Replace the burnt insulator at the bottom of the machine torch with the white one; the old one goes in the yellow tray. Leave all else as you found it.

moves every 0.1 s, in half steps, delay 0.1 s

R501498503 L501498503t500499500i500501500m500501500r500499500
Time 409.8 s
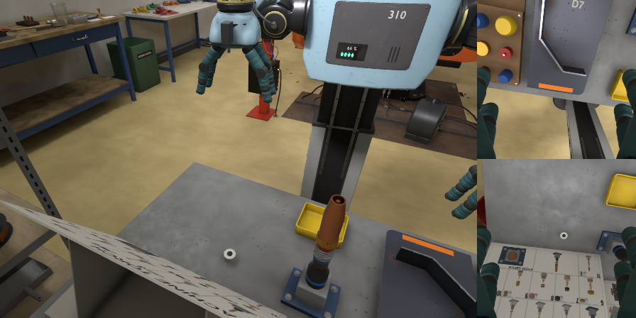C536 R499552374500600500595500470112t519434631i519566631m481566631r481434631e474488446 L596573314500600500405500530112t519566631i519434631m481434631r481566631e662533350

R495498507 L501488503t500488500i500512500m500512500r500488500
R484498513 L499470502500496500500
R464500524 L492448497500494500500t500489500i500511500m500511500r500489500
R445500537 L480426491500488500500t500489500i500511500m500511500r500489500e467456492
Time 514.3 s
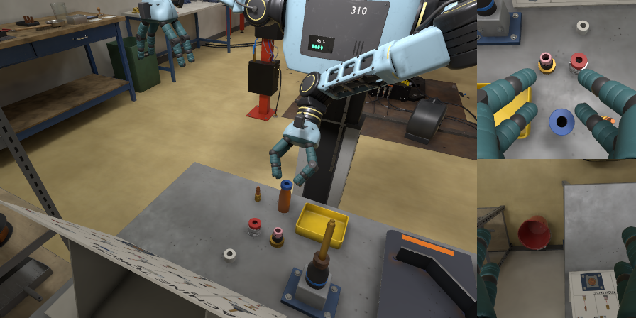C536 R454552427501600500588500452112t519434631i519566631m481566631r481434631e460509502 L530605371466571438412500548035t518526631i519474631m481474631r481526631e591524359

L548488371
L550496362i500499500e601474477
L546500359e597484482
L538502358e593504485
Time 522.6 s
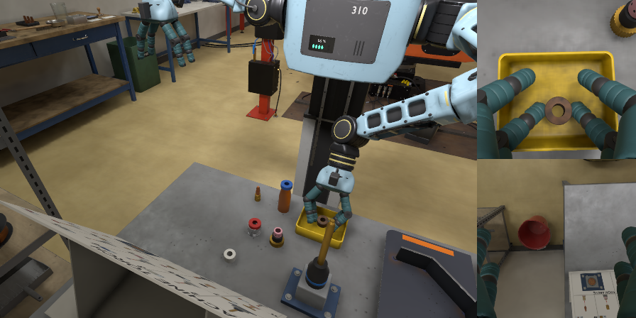C536 R454552427500600500588500452112t519434631i519566631m481566631r481434631e460509502 L551631360474585453413500549036t518526631i519474631m481483632r481521634e613535351

Lt500502500i500498500m500498500r500502500
Lm500497500r500503500
Lt500499500i500501500m500498499
Lm500493499r500506499
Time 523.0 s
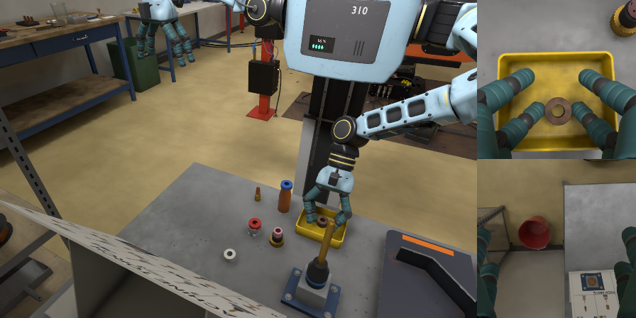C536 R454552427500600500588500452112t519434631i519566631m481566631r481434631e460509502 L551631360474585453413500549039t518528631i519472631m481480632r481524634e613535351

Lm500493499r500505498
L503496499m500495499r500503498
L503478499r500500498e501478498
L503456499
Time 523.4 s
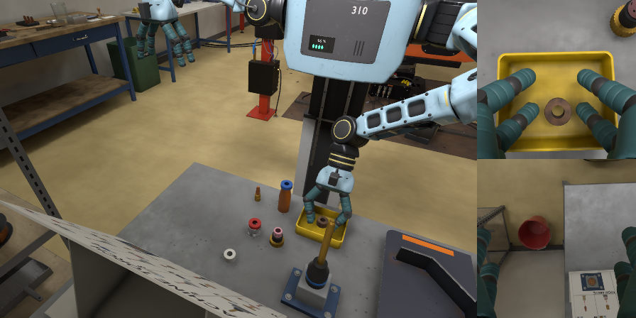C536 R454552427500600500588500452112t519434631i519566631m481566631r481434631e460509502 L551631360474585453413500549035t518526631i519474631m481474631r481528632e613534351

L499430497r500499499
L491416489r500499500
L466414464496498502500
L442424440492498504500
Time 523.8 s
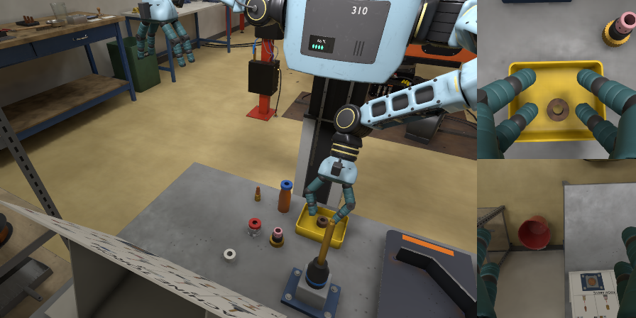C536 R454552427500600500588500452112t519434631i519566631m481566631r481434631e460509502 L551622360474585453413500549035t518526631i519474631m481474631r481527631e615528351

L415442422489500505500e471468507
L400458416488500506500e449480511
L386474419488500506500
L376484429487500508500
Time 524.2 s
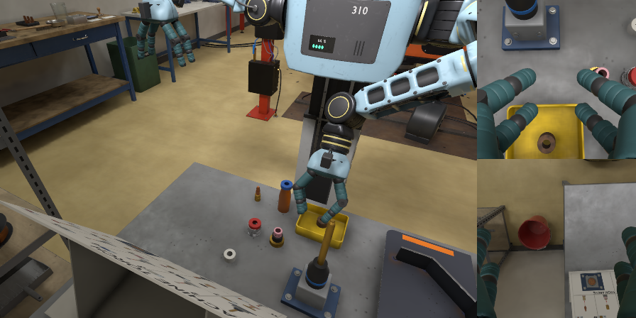C536 R454552427500600500588500452112t519434631i519566631m481566631r481434631e460509502 L537611347472581449412500548035t518526631i519474631m481474631r481526631e609522353

L370496446487500508500
L365506460486500510500
L363522476486500510500
L367536488486502510500
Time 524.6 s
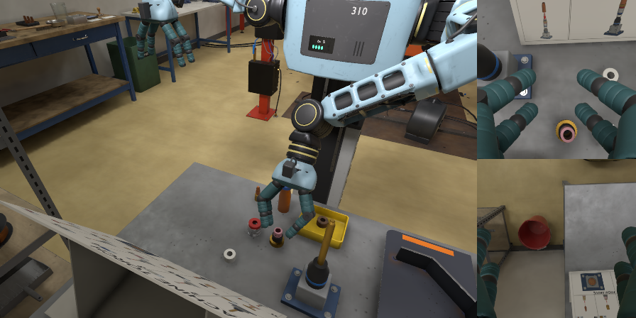C536 R454552427500600500588500452112t519434631i519566631m481566631r481434631e460509502 L515611338470577444412501548035t518526631i519474631m481474631r481526631e593528357

L385554498487502508500
L410566503
L443566504494500505500
L469558506494500505500
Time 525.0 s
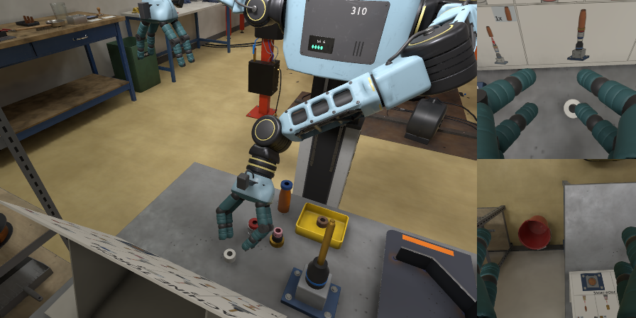C536 R454552427500600500588500452112t519434631i519566631m481566631r481434631e460509502 L497619337468573440412501548035t518526631i519474631m481474631r481526631e580540367

L489538505
hold
L503508502499502502500
L503502502
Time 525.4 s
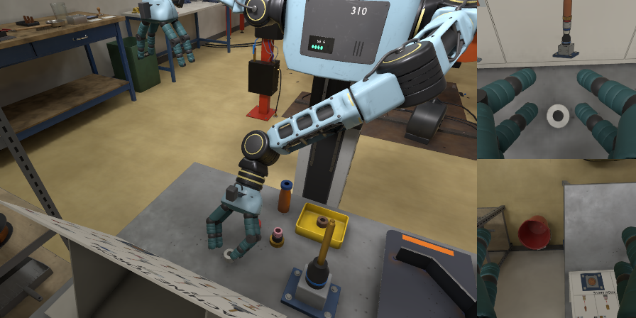C536 R454552427500600500588500452112t519434631i519566631m481566631r481434631e460509502 L494625337466571438412500548035t518526631i519474631m481474631r481526631e578545369

hold
hold
L502512504
L502524508
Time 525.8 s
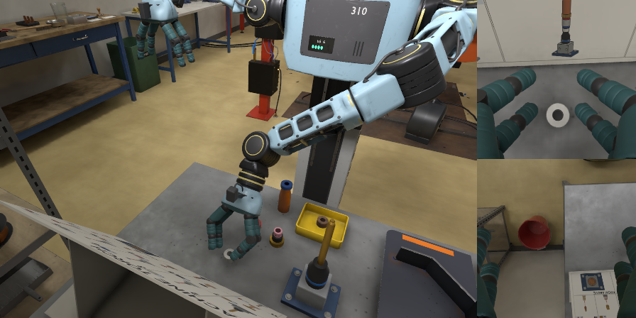C536 R454552427500600500588500452112t519434631i519566631m481566631r481434631e460509502 L494625337466571438412500548035t518526631i519474631m481474631r481526631e578545369

L502532508
L503530507e498532513
L505522503e502528508
hold
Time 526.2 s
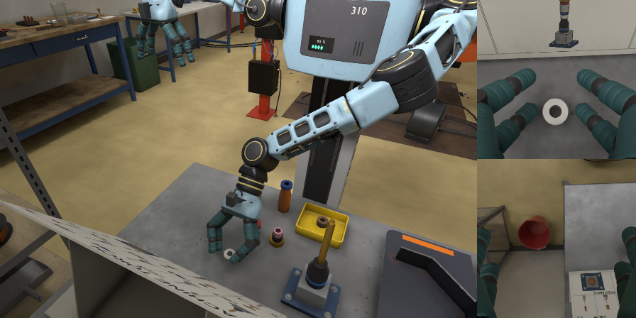C536 R454552427500600500588500452112t519434631i519566631m481566631r481434631e460509502 L494630338466571438412500548035t518526631i519474631m481474631r481526631e577548371

hold
hold
hold
Lm500505500r500494500
Lm500505501
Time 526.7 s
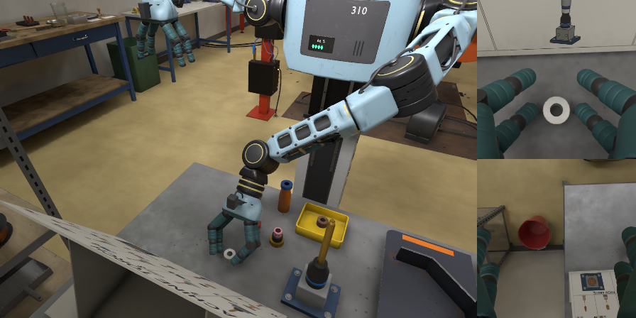C536 R454552427500600500588500452112t519434631i519566631m481566631r481434631e460509502 L494631338466571438412500548035t518526631i519474631m481474631r481526631e578550371

hold
Lm500505500r500494500
Lm500506500r500494500
Lm500506499r500494500
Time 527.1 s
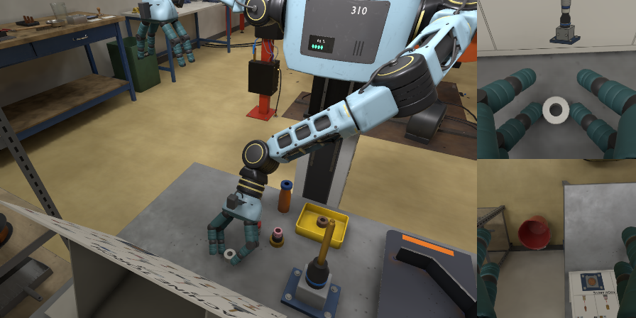C536 R454552427500600500588500452112t519434631i519566631m481566631r481434631e460509502 L494631338466571438412500548035t518526631i519474631m481479632r481520631e578550371

Lm500507499r500494499
Lm500507499r500493499
Lr500492498
Lr500491497
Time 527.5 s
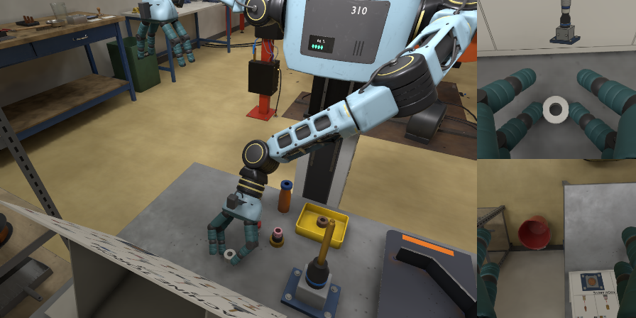C536 R454552427500600500588500452112t519434631i519566631m481566631r481434631e460509502 L494631338466571438412500548035t518526631i519474631m481480632r481519632e578550371

Lr500490497
hold
hold
L503486499
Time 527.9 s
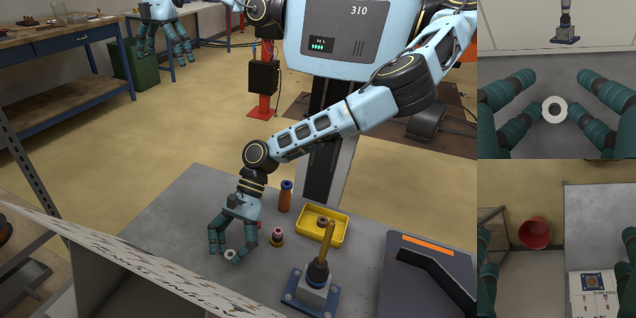C536 R454552427500600500588500452112t519434631i519566631m481566631r481434631e460509502 L494631338466571438412500548035t518526631i519474631m481480633r481517632e578550371

L503468499
L503444499
L506422499
L513398495
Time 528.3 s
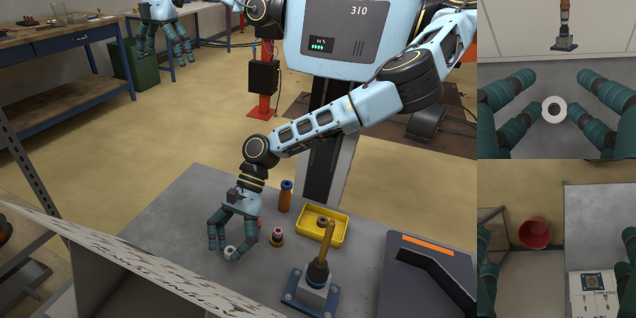C536 R454552427500600500588500452112t519434631i519566631m481566631r481434631e460509502 L494626338466571438413500548035t518526631i519474631m481479633r481517632e578548369

L521376490
L530362484
L538356480
L545356478
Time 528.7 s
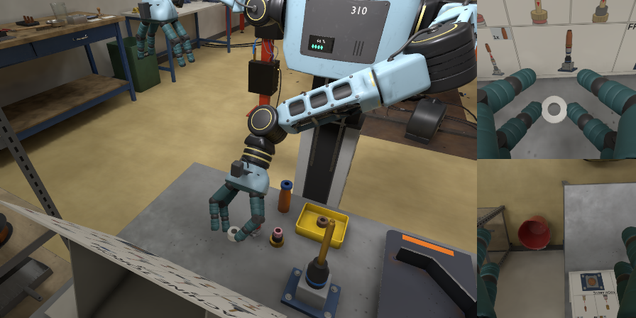C536 R454552427501600500588500452112t519434631i519566631m481566631r481434631e460509502 L497607336466571438413500549035t518526631i519474631m481479633r481517632e584536363

L550356477
L558360472
L567368466e577420483
L583382458
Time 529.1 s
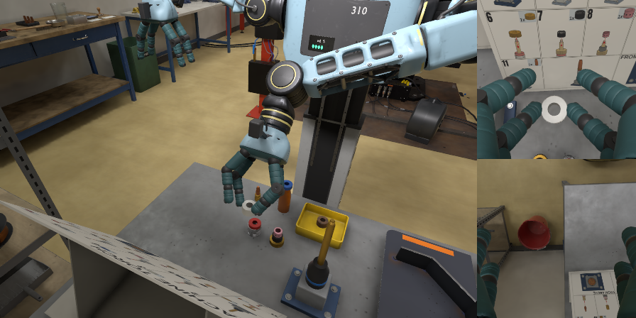C536 R454552427501600500588500452112t519434631i519566631m481566631r481434631e460509502 L505585332465571438413500549035t518526631i519474631m481479633r481517632e595522358

L597402451
L613432442
L620462440
L613488442
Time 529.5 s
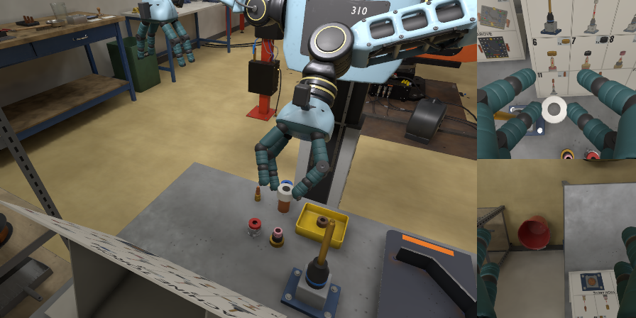C536 R454552427501600500588500452112t519434631i519566631m481566631r481434631e460509502 L520570324465571438413500549035t518526631i519474631m481479633r481517632e611512355

L595506451
L564520467
L537526482
L517520493
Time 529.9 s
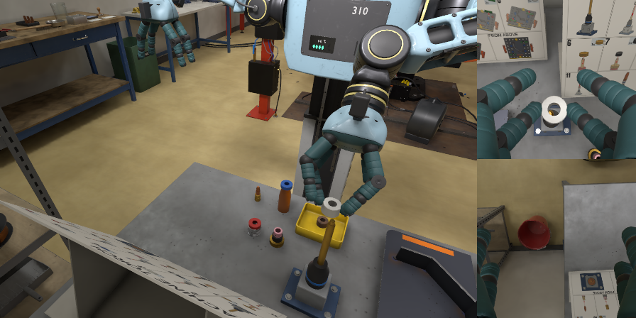C536 R455552427500600500588500452112t519434631i519566631m481566631r481434631e460509502 L534571316465571438413500549035t518526631i519474631m481479633r481517632e628513353

hold
hold
L503500502
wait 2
L503504502
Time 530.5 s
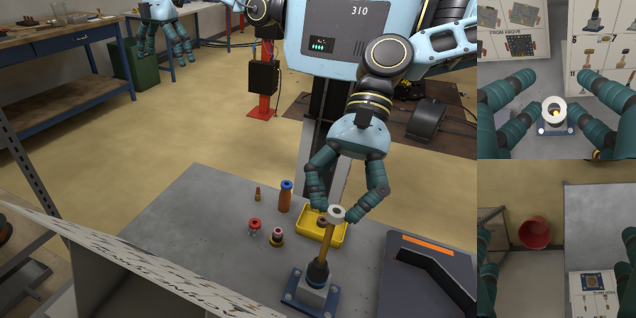C536 R454552427500600500588500452112t519434631i519566631m481566631r481434631e460509502 L535573316466571438412500548035t518526631i519474631m481479633r481517632e628514353

L502508504
L502514504
L502518504
L502520504
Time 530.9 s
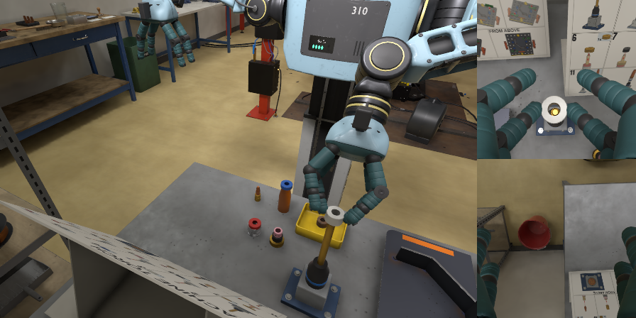C536 R454552427500600500588500452112t519434631i519566631m481566631r481434631e460509502 L535574316466571438412500548035t518526631i519474631m481479633r481517632e628514353

L503524502e491504499
L503532502
L502542501
L503554502
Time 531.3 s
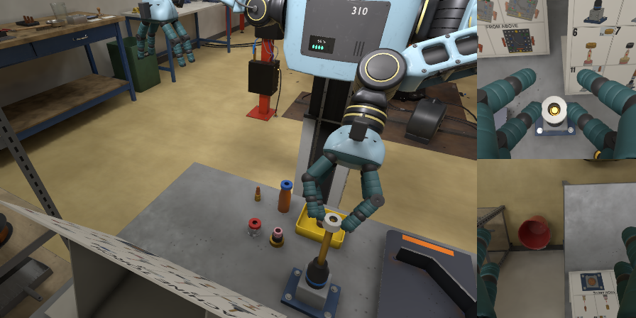C536 R454552427500600500588500452112t519434631i519566631m481566631r481434631e460509502 L535579316466571438412500548035t518526631i519474631m481479633r481517632e627515353

L503562502
L503568502
L504572501
L504572501
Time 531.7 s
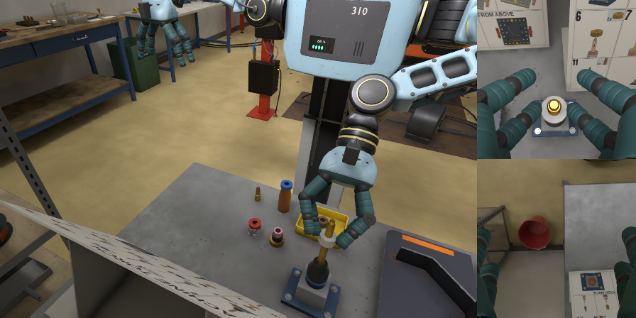C536 R454552427500600500588500452112t519434631i519566631m481566631r481434631e460509502 L535590316466571438412500548035t518526631i519474631m481479633r481517632e624521351

L503568502
L502560501
L502548501
L504530501e488510499
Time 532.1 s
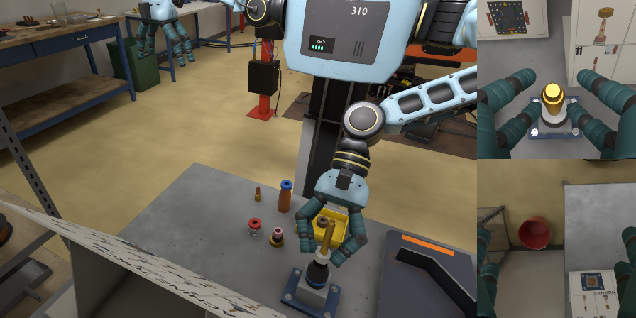C536 R454552427500600500588500452112t519434631i519566631m481566631r481434631e460509502 L535600316466571438412500548035t518526631i519474631m481479633r481517632e623526351

L503514502e493502500
hold
hold
hold
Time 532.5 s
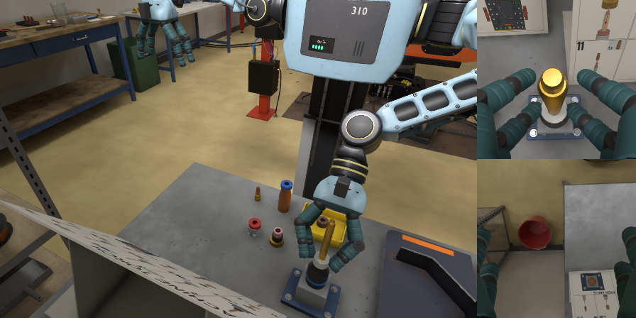C536 R454552427500600500588500452112t519434631i519566631m481566631r481434631e460509502 L535602317466571438412500548035t518526631i519474631m481479633r481517632e621527351

Lm500506499r500499500
Lm500502500
L503500499t500501500i500499500m500499500r500501500
Lt500504500i500496500m500496500r500503500
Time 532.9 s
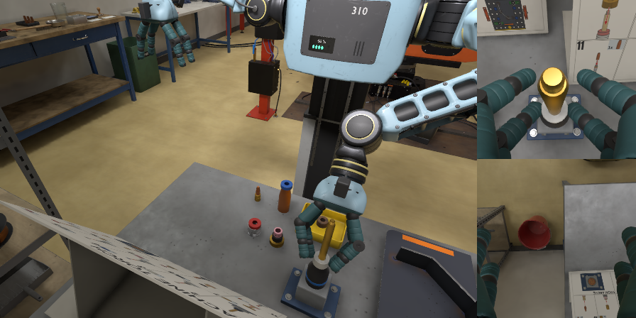C536 R454552427500600500588500452112t519434631i519566631m481566631r481434631e460509502 L535603317466571438412500548035t518526631i519474631m481479633r481518632e621527351

Lt500503500i500497500m500496499r500503499
Lt500501500i500499500
Lt500499500i500501500m500494499r500508499
Lm500496499
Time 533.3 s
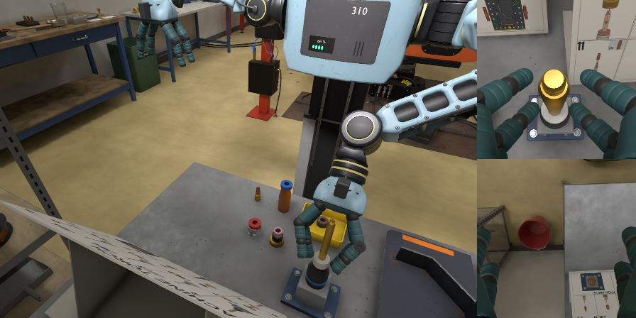C536 R454552427500600500588500452112t519434631i519566631m481566631r481434631e460509502 L535603316466571438412500548040t518528631i519472631m481474632r481522631e621527351

Lm500498499
Lr500502500
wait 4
L504498505
L512498521
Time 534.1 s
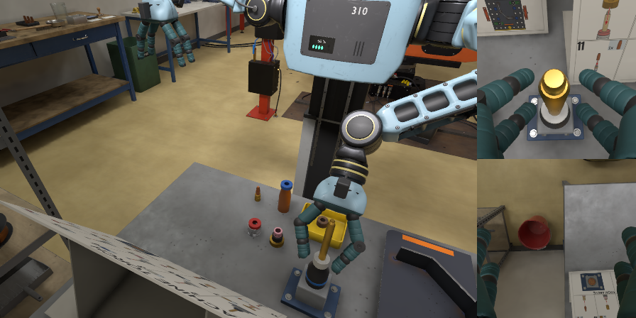C536 R454552427500600500588500452112t519434631i519566631m481566631r481434631e460509502 L535603316466571438412500548038t518527631i519473631m481472631r481527631e621527351

L521498539
L530498565
L534498584
L522500608
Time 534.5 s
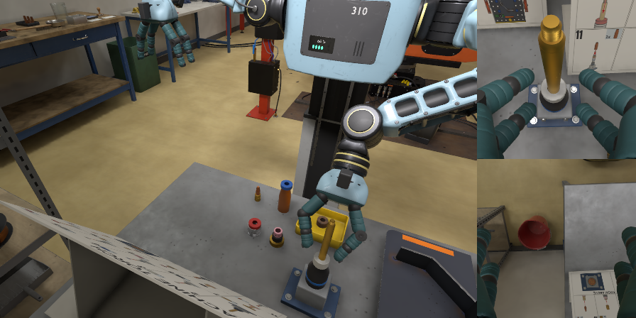C536 R454552427501600500588500452112t519434631i519566631m481566631r481434631e460509502 L539602325466571438412500548038t518527631i519473631m481472631r481527631e625527351

L508500625e473506501
L490500637e447508500
L477500642e423510502
L467500643
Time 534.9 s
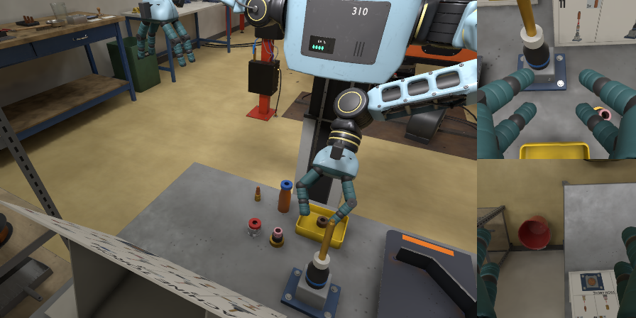C536 R454552427500600500588500452112t519434631i519566631m481566631r481434631e460509502 L539602345466571438412500548038t518527631i519473631m481472631r481527631e619529351

L461504641
L462508632
L466512620
L473518595
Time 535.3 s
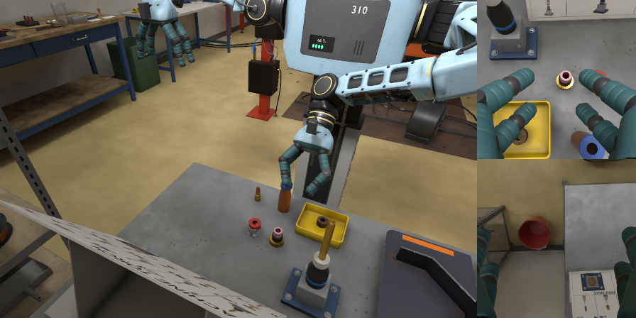C536 R454552427500600500588500452112t519434631i519566631m481566631r481434631e460509502 L533603364466571438412500548038t518527631i519473631m481472631r481527631e607532353

L482522568
L490518539
hold
hold
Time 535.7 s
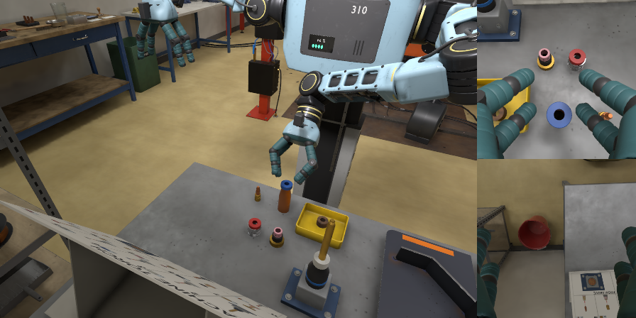C536 R454552427500600500588500452112t519434631i519566631m481566631r481434631e460509502 L530606375466571438412500548038t518527631i519473631m481472631r481527631e596537356

hold
hold
L502514501
L502528501
L502538501
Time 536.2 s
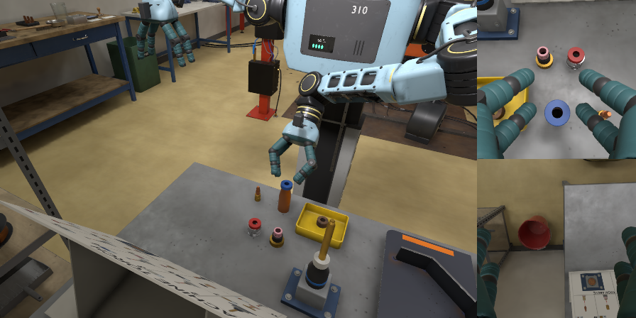C536 R454552427500600500588500452112t519434631i519566631m481566631r481434631e460509502 L530607375466571438412500548038t518527631i519473631m481472631r481527631e595538357

L503536502
L503524502
hold
hold
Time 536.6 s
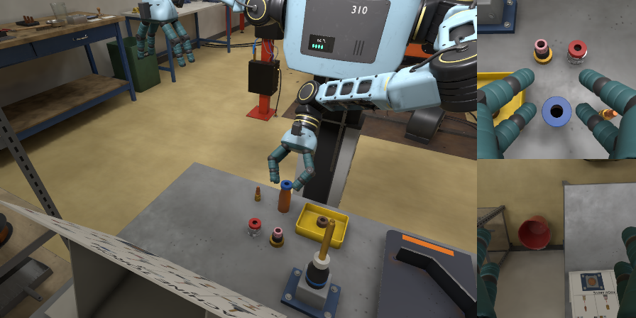C536 R454552427500600500588500452112t519434631i519566631m481566631r481434631e460509502 L529613375466571438412500548038t518527631i519473631m481472631r481527631e594541358

hold
hold
Lm500506500r500494500
hold
Lm500506500r500494500
